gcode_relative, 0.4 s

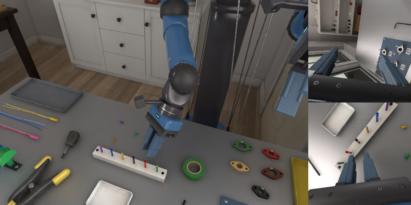R 501 -210 54, 42 -32 -85, -75 -65 -14, 20. L 585 32 358, 77 -28 -58, -56 14 -81, 94. Camera 854 -123 557, -73 -15 -67, -21 98 0

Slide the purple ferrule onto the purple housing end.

T1 G91 G1 X-22.5 Y-22.8 Z1.1 A13.2 B5.1 C-7.0 S20.3
